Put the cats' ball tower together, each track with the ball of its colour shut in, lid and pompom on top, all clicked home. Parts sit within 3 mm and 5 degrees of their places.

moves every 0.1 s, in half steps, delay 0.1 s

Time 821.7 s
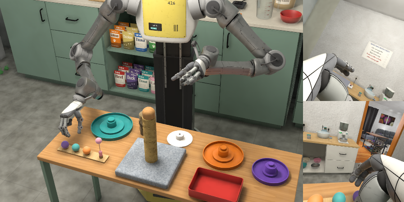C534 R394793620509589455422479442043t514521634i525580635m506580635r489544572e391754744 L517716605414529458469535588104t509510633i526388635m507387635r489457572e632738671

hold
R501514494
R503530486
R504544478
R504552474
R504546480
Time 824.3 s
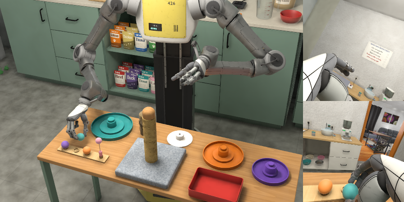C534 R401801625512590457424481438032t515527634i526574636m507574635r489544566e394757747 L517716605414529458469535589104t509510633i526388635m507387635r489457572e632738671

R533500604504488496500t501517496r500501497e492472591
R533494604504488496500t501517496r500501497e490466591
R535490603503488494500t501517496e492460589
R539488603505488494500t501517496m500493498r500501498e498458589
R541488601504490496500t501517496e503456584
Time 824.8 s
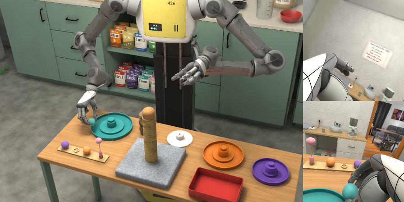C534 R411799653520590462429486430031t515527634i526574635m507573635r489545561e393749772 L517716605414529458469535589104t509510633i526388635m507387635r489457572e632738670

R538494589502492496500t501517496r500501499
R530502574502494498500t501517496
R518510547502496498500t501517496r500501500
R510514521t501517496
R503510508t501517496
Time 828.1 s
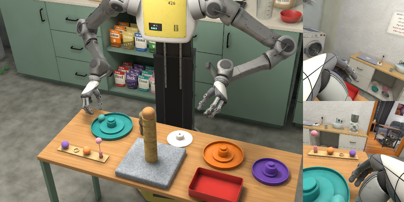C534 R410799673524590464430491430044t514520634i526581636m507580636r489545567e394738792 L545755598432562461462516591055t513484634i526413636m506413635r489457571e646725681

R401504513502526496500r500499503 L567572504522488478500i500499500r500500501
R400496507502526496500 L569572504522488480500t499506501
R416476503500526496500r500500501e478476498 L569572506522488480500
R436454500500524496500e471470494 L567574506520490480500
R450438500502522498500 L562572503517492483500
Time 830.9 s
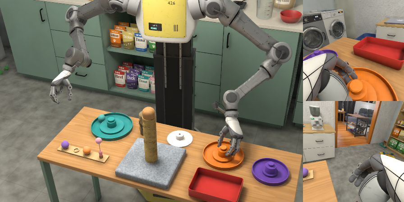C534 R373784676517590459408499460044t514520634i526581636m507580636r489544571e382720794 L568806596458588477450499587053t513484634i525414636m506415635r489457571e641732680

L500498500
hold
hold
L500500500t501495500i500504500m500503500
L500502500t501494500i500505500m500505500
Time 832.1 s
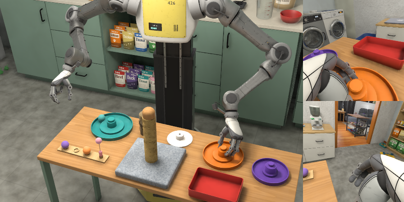C534 R373784676517590459408499460044t514520634i526581636m507580636r489544571e382720794 L568807596459588476450500587040t514477634i525420636m507421635r489457569e641732680

L498496500t505457483i498524493m499522492r500500497
L496478502500502500500t505457483r500500497
L490458503500504500500t505457483r500499497
L467442509500508500500t505457483r500499497e508474477
L441434515500512500500t505457483r500499497e499480468
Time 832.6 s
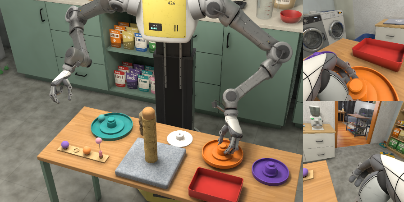C534 R373784676516590459408498460044t514520634i526581636m507580636r489544571e382720794 L566803596458588477451499587039t514477634i527421635m507421635r489456565e642730679

L421436521500516500500t505457483r500499497e487494465
L412444528500520500500t505456483e479504464
L408450530500520500500t505456483r500499499e473510462
L408454532500522500500t505456483r500499499e467516463
L407458536500524500500t505456483e463518461
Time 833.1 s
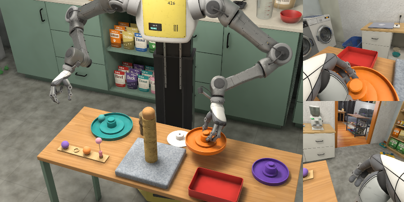C534 R373784676516590459408498460044t514520634i526581636m507580636r489544571e382720794 L543786602455588484466500594039t514477634i527421635m507421635r489454561e636730668

L407460538500524500500t505456483e458520459
L405462538500524502500t505456483e452520458
L405466538500524502500t505456483e448520456
L407468540500526500500t505456483e444520455
L407470542502526500500t505456483e442518455
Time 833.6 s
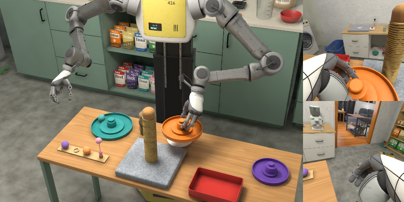C534 R373784676516590459408498460044t514520634i526581636m507580636r489544571e382720794 L519777612453588493486500599039t514477634i527421635m507421635r489454560e626735659

L408472546502526502500t505456483e436518457
L406474546500526502500t505456483e430516458
L408478546500526500500t505456483e426516460
L408480546500528500500t505456483e422514463
L408484550500526502500t505456483e421512467
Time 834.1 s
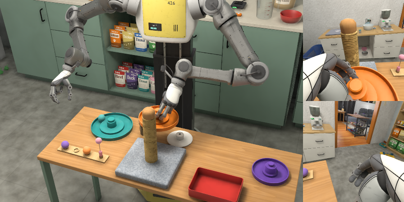C534 R373784676516590459408499460044t514520634i526581636m507580636r489544571e382720794 L491770625453588506513500599039t514477634i527421635m507421635r489454560e603741645

L408484550500526502500t505456483m500521493e417508469
L408488550502526502500t505456483e415508473
L408494552502524500500t505456482i496524493e414506475
L408498552500524500500t506456482e412506483
L408504552500524502500t506456482e413506491
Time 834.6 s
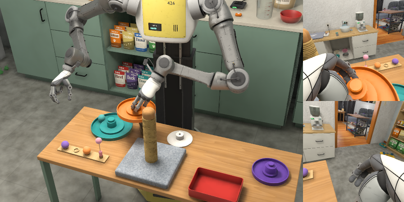C534 R373784676517590459408499460044t514520634i526581636m507580636r489544571e382720794 L467768638456588516534499594039t514477634i527421635m508421635r489454560e584743639

L412514552500522502500t506456482e417508497
L414522552500520502500t506457482e420510505
L418538547500518502500t506457482e427512512
L427554542500516502500t506457483e439514519
L450564530500514502500t506457483m498522492
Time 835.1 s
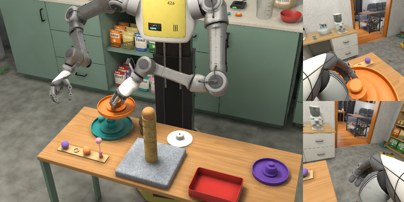C534 R373784676517590459408499460044t514520634i526581636m507580636r489544571e382720794 L442774652460588525552499585039t514476634i526421635m508421635r489454560e561745639

L471566517500512502500t506457483
L491552507t506457482
L500532502500502502500t506457482
Lt506457482
L504504500t506457483
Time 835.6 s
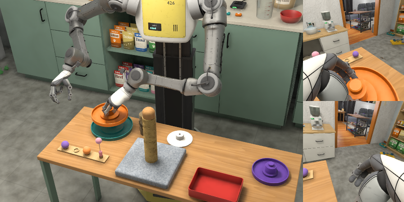C534 R373784676517590459408499460044t514520634i526581636m507580636r489544571e382720794 L434789657462588529560499580039t514476634i526420635m506421635r489454560e556750645

Lt506457483
Lt506457483
Lt506457482
Lt506457482
Lt506457483
L504496502t506457483
Lt506457483
Lt506457483
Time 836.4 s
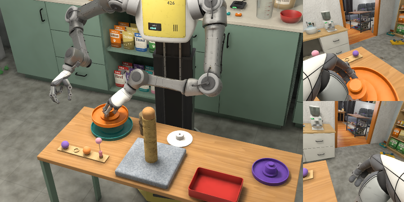C534 R373784676517590459408499460044t514520634i526581636m507580636r489544571e382720794 L435789657462588529559500580039t514476634i526420635m506421635r489454560e556750645

Lt506457483
Lt506457483
L502500500500500498500t506457483
L502502498498500496500t505457483
L504506498497500494500t505457483
L504512500t505457483e494496495
L502516502t505457483
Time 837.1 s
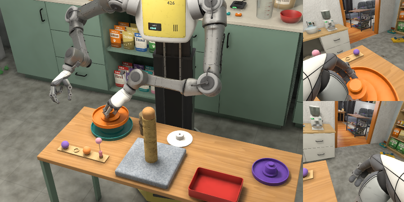C534 R373784676517590459408499460044t514520634i526581636m507580636r489544571e382720794 L435791656465589528559498580039t514476634i526420635m506421635r489454560e555749644

L502516502t505457483
L502512502t505457483
Lt505457483
L502500500t505457483
Lt505457483
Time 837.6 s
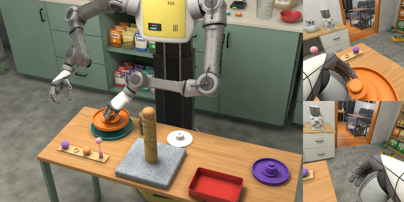C534 R373784676517590459408499460044t514520634i526581636m507580636r489544571e382720794 L435794656465589528559498580039t514476634i526420635m506421635r489454560e555750645

Lt505457483
L502502502t505457483
L502512502t505457483
L502520502t505457483
L502524502t505456482m500521492
L502528502t505456483i497523494
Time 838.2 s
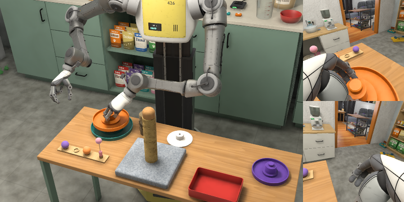C534 R373783676517590459408498460044t514520634i526581636m507580636r489544571e382720794 L435795656464589528560499580039t514476634i526421635m506421635r489454560e556751646

L502530500t505457483
L502522502t505456483
L502510502t505456483
L502498502t505456483e497494494
L502486502t505456483e497490490
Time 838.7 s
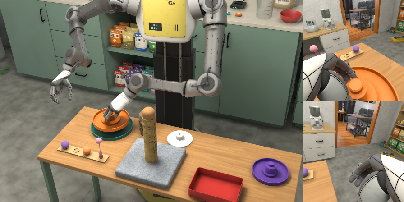C534 R373784676517590459408499460044t514520634i526581636m507580636r489544571e382720793 L435796656464589528559499580039t514477634i526421635m507421634r489454560e556751646

L502482502t505456483e497492492
L502482502t505456483
Lt505456482
L502492502t505456482
Lt505456482
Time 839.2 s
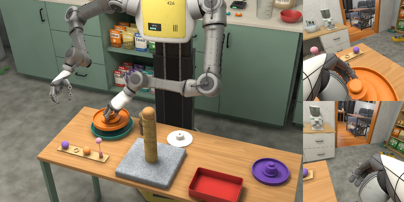C534 R373784676517590459408499460044t514520634i526581636m507580636r489544571e382720794 L435794656465589528559498580039t514477634i526421635m507421635r489454560e555750645

Lt505456482
Lt505456482
Lt505456482
Lt505456482
Lt505456482
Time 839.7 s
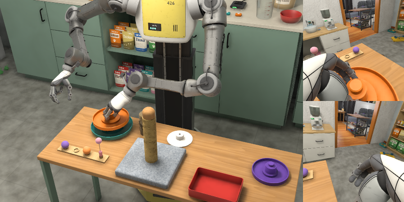C534 R373784676517590459408499460044t514520634i526581636m507580636r489544571e382720794 L435794656465589528559498580039t514477634i526421635m507421635r489454560e555750645

Lt505456482
R505498494 L502498502t502472492i498514497m499513496
R514496475500496500500 L502504502t500495500i500502500m500502500
R524496450500490500500 L504506500t500501500i500499500m501500500
R534500423498486500500e472528430 Lm501499500
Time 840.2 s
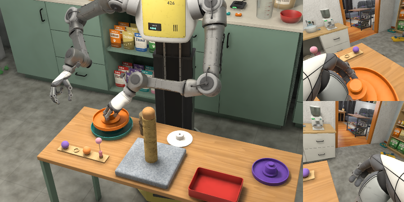C534 R374784674517590459409499459044t514520634i526581636m507580636r489544571e381721791 L435795656465589528559498580041t514478634i526420636m506421635r489454560e555750645

R538504410500482500500 L504488498t500500499
R538504410500480500500 L508470497i500499500m500499500
R535502421500480500500 L517456490500498500500t500502500i500496500m500496500
R530502433500482500500 L530452479500494500500t499506500i500494500m500494500r500502504e522478474
R532504433498482500500 L547452468500490500500t499504500i500497500m500496500r500503507e538478473
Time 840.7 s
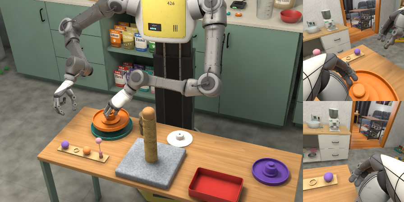C534 R383785652523590463417499445044t514520634i526581636m507580636r489544571e375729771 L436790655464589527559499581046t514480634i526417636m507418635r489454560e557749643

R537508420498478500500 L568456452500486500500m499499500r500503507e558482479
R542510408500476500500 L581462443500480500500t500499500i500501500m499501500r500500506e573484484
R546512400500476500500 L589468438500476500500m500501500r500500504e577484489
R544514402500476500500 L591476438500476500500e578486497
R542514410500480500500 L591484438500474500500e579488503
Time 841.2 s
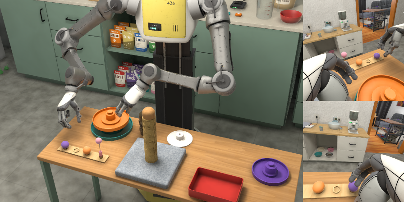C534 R394788628530590468430498429044t514520634i526581636m507580636r489544571e373735749 L454779641460589521545499589053t513484634i526415636m507415635r489457570e573744638

R538514424498484500500 L593492440500472498500r500500501e577490509
R528516451498490500500 L595498440500472498500e578490515
R516514475 L595504442500472500500e578490519
L596514446500472500500e574492524
L594520446500474500500e571492528
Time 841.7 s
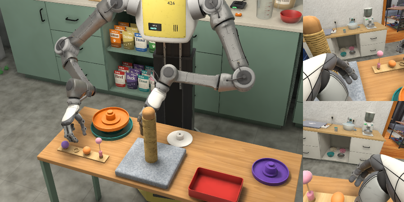C534 R402793611534590472440498420044t514520634i526581636m507580636r489544571e376739731 L479777624456589511522499598052t513483634i526415636m507415635r489457571e595741642

L594524446500474500500e567488530
R502498500 L594526448500476498500e565486531
L590524450500480498500e561484529
L580520455498484500500e552482524
L561512465498488500500e537482515
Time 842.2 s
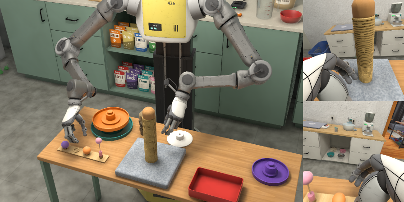C534 R403793611534590472439498421044t514520634i526581636m507580636r489544571e377740731 L504783609455589502499498600052t513483634i526415636m507415635r489457571e614738650

L536504479
L515500493
L506498499500498500500
hold
hold
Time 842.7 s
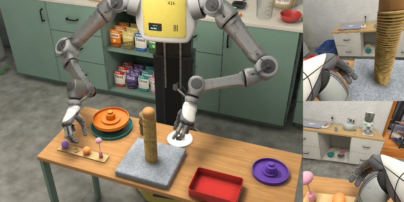C534 R403793611534590472439498421044t514520634i526581636m507580636r489544571e377740731 L513785603455589499494498600052t513483634i526415636m507415635r489457571e620735653

hold
hold
L498500502
hold
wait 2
R508514497
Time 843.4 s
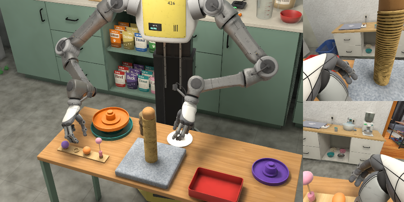C534 R403793611534590472439498421044t514520634i526581636m507580636r489544571e377740731 L513785603455589498493498600052t513483634i526415636m507415635r489457571e620735653

R513532493
R521546488
R521550484
R519544486
R513530493
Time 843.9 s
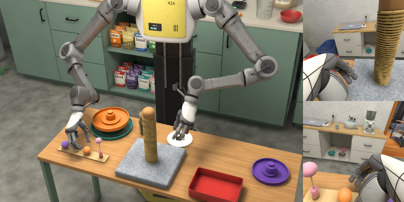C534 R407804608534590472439498421044t514520634i526581636m507580636r489544571e384747727 L513785603455589498493498600052t513483634i526415636m507415635r489457571e620735653

R508514497 L500498502
hold
hold
hold
R502500502t501504500i499496500m500496500
R504502502t501505500i499494500m500495500
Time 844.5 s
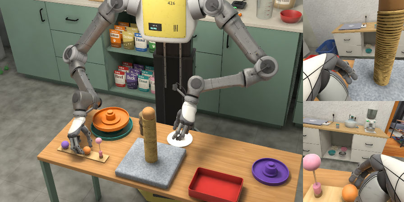C534 R408807607534590472439498421044t514521634i526580636m507580636r489544571e386749727 L513785603455589498493498600052t513483634i526415636m507415635r489457571e620735653

R502504502t501505500i500494500m500495500
R502502502t501504500i500494500m500494500
Rt500499500i500499500m500494500
Rt500503499i500497499m500498499
Rt501511498i499495499m500497498r500500498
